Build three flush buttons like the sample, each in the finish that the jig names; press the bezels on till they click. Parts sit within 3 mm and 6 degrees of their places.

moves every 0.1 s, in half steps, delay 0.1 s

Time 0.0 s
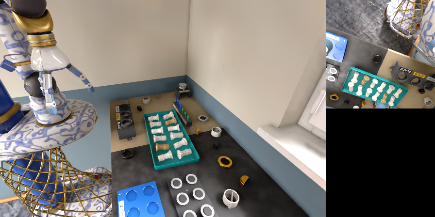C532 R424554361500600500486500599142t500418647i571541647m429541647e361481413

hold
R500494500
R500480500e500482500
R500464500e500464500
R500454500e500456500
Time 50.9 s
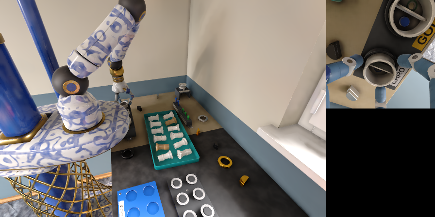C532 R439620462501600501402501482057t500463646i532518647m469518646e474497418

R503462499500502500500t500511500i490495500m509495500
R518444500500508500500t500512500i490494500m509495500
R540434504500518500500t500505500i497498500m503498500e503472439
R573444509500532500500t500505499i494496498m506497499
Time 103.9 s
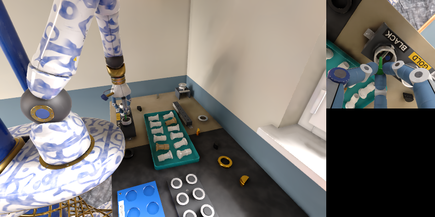C532 R452604418500600501456499590007t500487646i510506646m492505646e461479365

R501534507
R503534504497500501500
R500528500t500510495i489494494m511492493
R500520500t500509495i490494494
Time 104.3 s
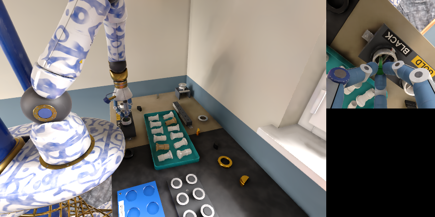C532 R452611419499600497456503590007t500487646i510506646m492505646e465484372

R500516500
R500514500
R500508500
hold
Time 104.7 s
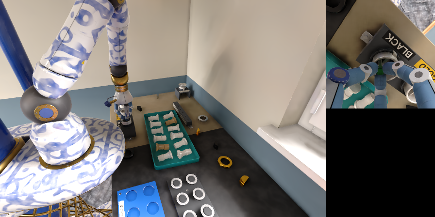C532 R452615419499600496456503590007t500487646i510506646m492505646e467486375

hold
Rt500507497i493495496m508494495
Rt500502499i497498499m503498499
Rt500499500i501500500m499500500
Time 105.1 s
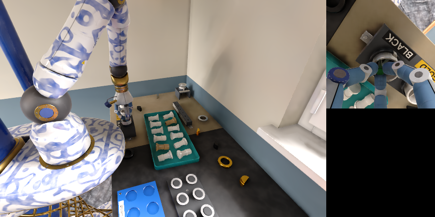C532 R452616419499600496456503590007t500487646i510506646m492505646e467486375

Rt500499500i501501500m499501500
Rt500498499i501501499m498501499
Ri502501499
Rt500494500i505503500m494503500
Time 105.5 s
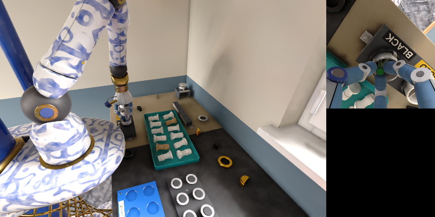C532 R452616419499600496456503590011t500485646i512507646m490506646e467486375

Rt500494501i506503501m492505501
Rt500496501
Ri502502500m496503500
Ri501501500
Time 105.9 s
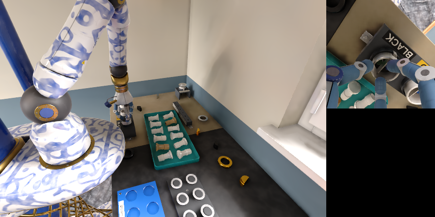C532 R452616419499600496456503590024t500479647i517509647m483510647e467486375

hold
hold
hold
hold
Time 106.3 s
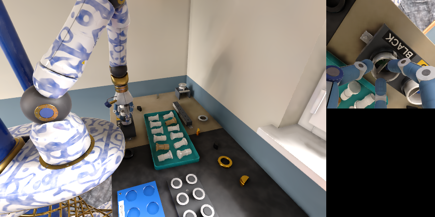C532 R452616419499600496456503590026t500479647i518510646m482511647e467486375

hold
hold
R500482500t500496500i504502500m497502500
R505462498500498500500
R529450490500492500500t500497500i503502500
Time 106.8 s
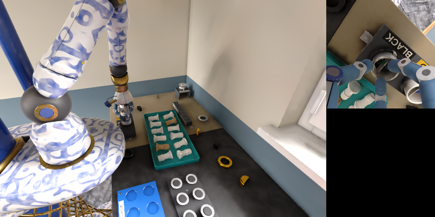C532 R452614419499600496456503590027t500478647i518511646m481511647e466486374

R557450484500484500500e513486433
R587462476499476502500
R609478469501470503500
R617490466502468501500
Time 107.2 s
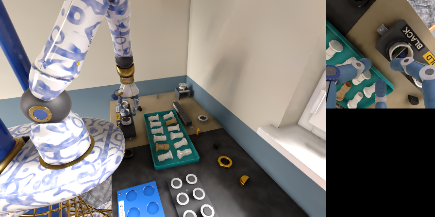C532 R464604416499600497446502584033t500475647i521512646m479513647e468483361

R620496465501468498500
R621498468501466498500
R621500468501466498500
R621500466501468498500
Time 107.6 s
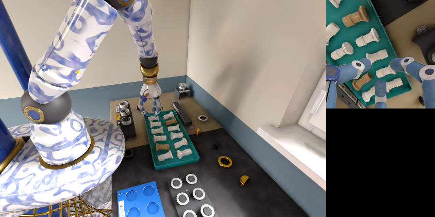C532 R490603409498600498427500568033t500475647i521512646m479513647e478488348

R621500466501468498500e544546455
R621500466501466498500
R621500466501466498500
R622502469501468498500
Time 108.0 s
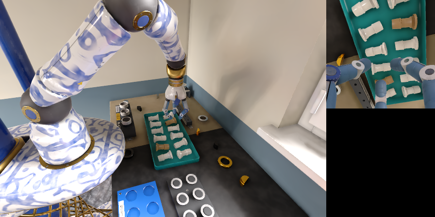C532 R516603401498600499412499548033t500475647i521512646m479513647e487498338

R622504469501468498500
R619514467502468496500
R616530468502468496500
R599554475501474498500e539582508
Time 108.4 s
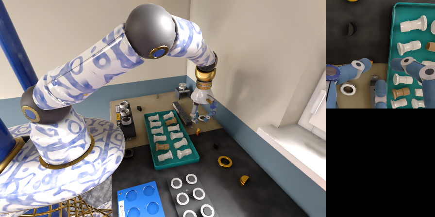C532 R542604394498600500403498525033t500475647i521512646m479513647e495510335

R576572482499480497500e534582512
R546572489500488496500
R520564496500494496500
R504540502
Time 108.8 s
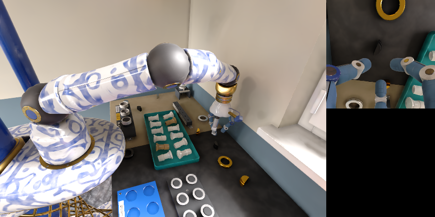C532 R559618389498600500400498509033t500475647i521512646m479513647e503527337

R499518502
hold
hold
hold
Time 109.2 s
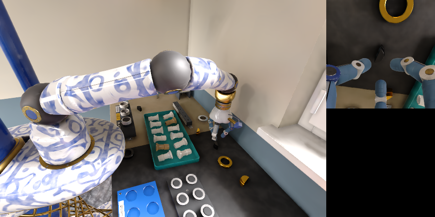C532 R559623389500600500400500508033t500475647i521512646m479513647e504530337

R501508498500494500500
R501520498500488500500
R499534497500488500500
R499542497500490500500
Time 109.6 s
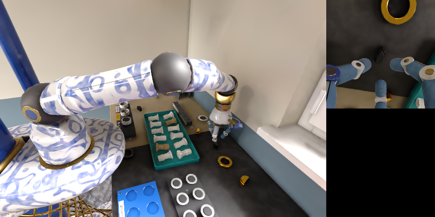C532 R560626389500600500400500504033t500475647i521512646m479513647e504531337

R500538500
R500530500
R500518500
R500510500
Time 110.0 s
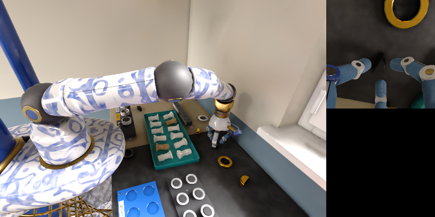C532 R559634388500600500400500499033t500475647i521512646m479513647e505536338

hold
hold
hold
R500498500500498500500t500505500i496498500m504497500
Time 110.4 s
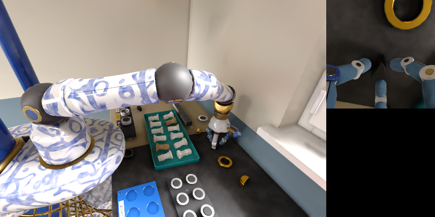C532 R559635388500600500400500499033t500475647i521512646m479513647e505536338

hold
R500500500t500505500i496498500m504497500
Rt500505500i496497500m505497500
Rt500505500i496497500m505498500
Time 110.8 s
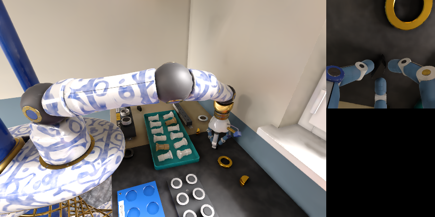C532 R559635388500600500400500498024t500481647i518510646m483510647e505536338

Rt500505500i496497500m505497500
Rt500505500i496498500m505497500
Rt500505500i496498500m505497500
Rt500502499i498499499m502499499
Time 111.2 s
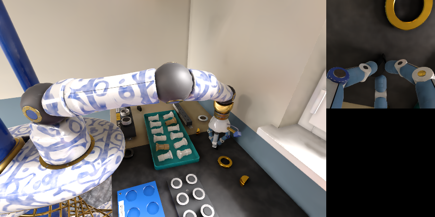C532 R559635388500600500400500498014t500486647i514508647m487508647e505537338

Rt500506497i493496496m508495495
Rt500511494i487492492m514491491
Rt500513493i484490490m517490489
R500490500t500513493i485491491m515490490
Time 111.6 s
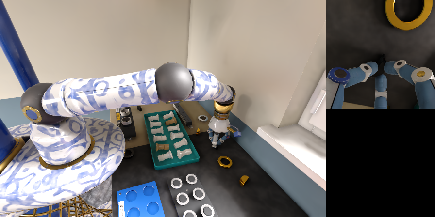C532 R559635388500600500400500498011t500487647i512507646m489507646e505537338

R500474500
R498450499i489491493m511490492
R498424499i490491493e490460488
R494402499500506500500e485446486
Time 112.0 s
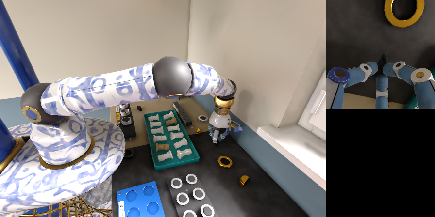C532 R559627389500600500400500498009t500487647i510507645m491507645e504533338

R483390503500518500500i490490493m510489492e477432489
R467398508500538500500e472426493
R446422514499560502500e468426498
R434452517501574503500e466432501
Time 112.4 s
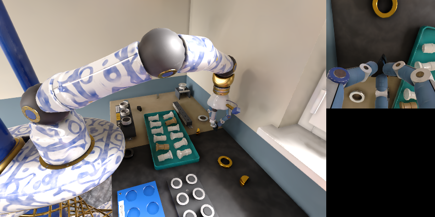C532 R554605390501600500402501519009t500486647i510507645m491507645e499518335

R431478517501580503500t500514492i491490493m509489492e469442505
R431492517501582503500e471450510
R430500519501582503500m509488493e470452516
R430502519499580502500e470454521
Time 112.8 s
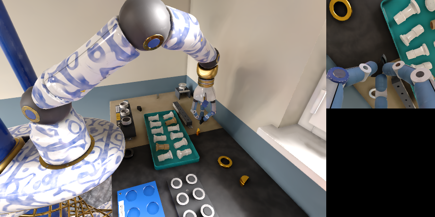C532 R539600394501600500430500572009t500486647i510506645m491506645e492505336

R431500517499578502500
R432500516502580501500t500515492i492490494m509489493
R431502517502580501500
R431502517501580503500
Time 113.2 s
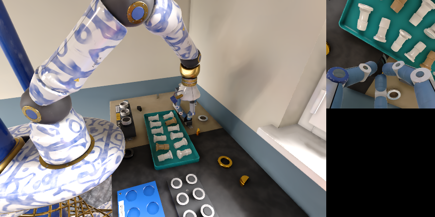C532 R525600398501600500483500599009t500485647i510506645m491506645e485494341

R433500518499580502500
R433500518500580500500
R431500517502580501500t500516492i493490495m508489494
R431500517502580501500
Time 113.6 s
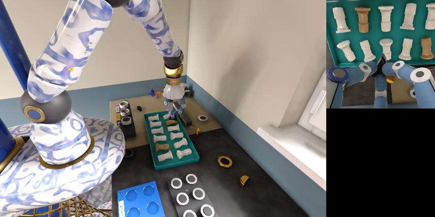C532 R510600402501600500542500591009t500485647i510506645m491506645e475485349

R432500516500580500500
R434500517499580502500
R433500518501580503500e462482524
R433500518502580501500e460484523
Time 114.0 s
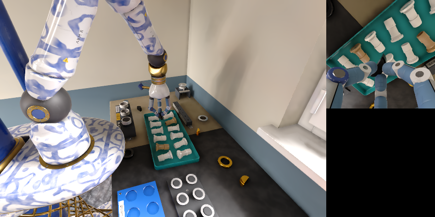C532 R495600406500600500587500549009t500485647i510506645m491506645e465479357

R434500517500580500500i494490495m507488494e459484524
R433500518500580500500
R433500518502580501500
R434500517502580501500
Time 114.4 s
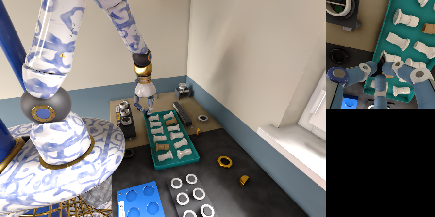C532 R480601410501600500600499491009t500485647i510505645m490505646e456476362

R434500517500580500500
R433500518500580500500
R433502518502580501500
R436506517502578501500
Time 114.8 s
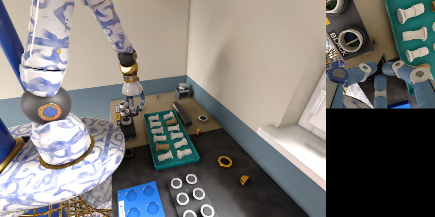C532 R465601414501600500576500436009t500485647i510505645m490505646e446473366

R441512516499572502500
R452522512499558502500t500517491i495490496m506489494
R467532508502540501500
R482530505502522501500
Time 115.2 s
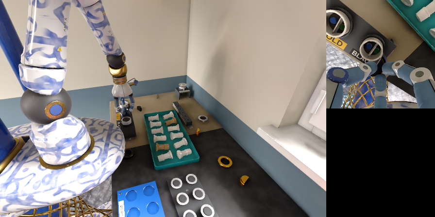C532 R453605417500600500537500407009t500485647i511505645m490505646e441473372

R495518502500508500500
R500508500
R500502500
hold
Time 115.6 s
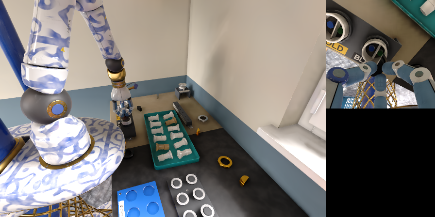C532 R452608417500600500531500405009t500485647i511505645m490505645e441475376

hold
R501498498509500500500
R501496498519502498500
R502496496526502497500
R502496496528502498500
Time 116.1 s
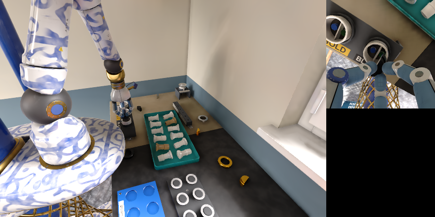C532 R452608418501600509531509405009t500485647i511505645m490505645e441474374

R504496497518502500500
R501498498509500500500
hold
hold
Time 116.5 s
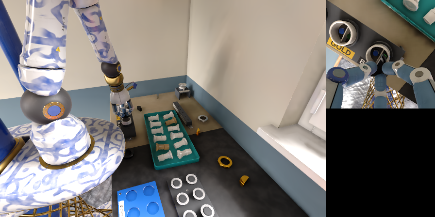C532 R452607417502598521530520407009t500485647i511505645m490505645e441473369

hold
R502504501501502503500
R502508501501502507500
R502512501501502507500
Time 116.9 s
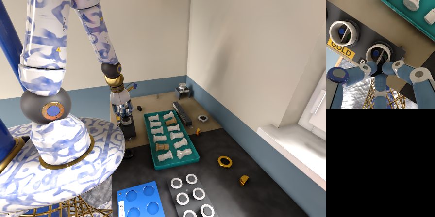C532 R452608418501598522529521407009t500485647i511505645m490505645e442473369

R502514501500502504500
R500512500
R500512500
R500510500
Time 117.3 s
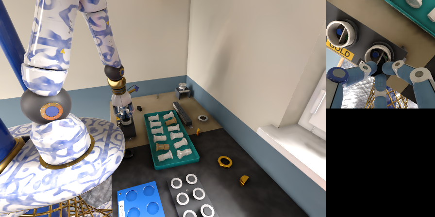C532 R452611418498598522528521406009t500485647i511505645m490505645e447475370

R500510500
R501510498
R501508498
R501508498
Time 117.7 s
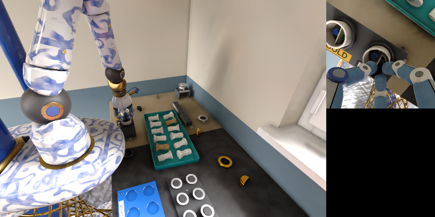C532 R453613417498598522528521406009t500485647i511505645m490505645e448476373

R498510499
R500508500
R500506500
hold
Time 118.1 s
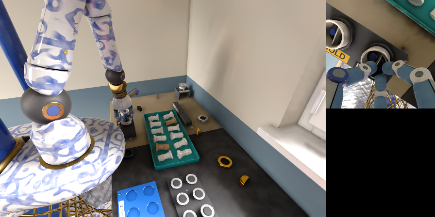C532 R453615417498598522528521406009t500485647i511505645m490505645e449477375

hold
R500500500
hold
Rt500513493i495494496m505493496
Rt500505498i499497499m501497499
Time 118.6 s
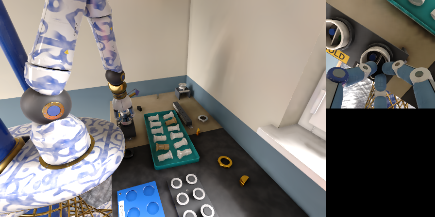C532 R453616417498598522528521406009t500485647i511505645m490505645e449477375

Rt500499500i501500500m499500500
Rt500499500i501500500m499500500
Rt500499500i502501500m498501500
Rt500498499i503501500m498501500
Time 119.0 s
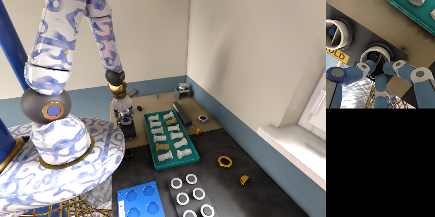C532 R453616417498598522528521406012t500483648i512506646m489506646e449477375

Rt500495499i505503500m494503500
Rt500496499
Rt500498500i504503501m495503501
hold
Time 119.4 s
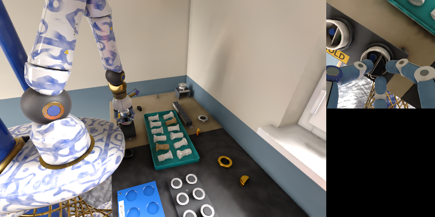C532 R453616417498598522528521406022t500479646i516509646m484509646e449477375

hold
hold
R500482500t500495500i505503500m495503500
R504462497500498500500t500493500i507504500m493504500
R518450486499486497500
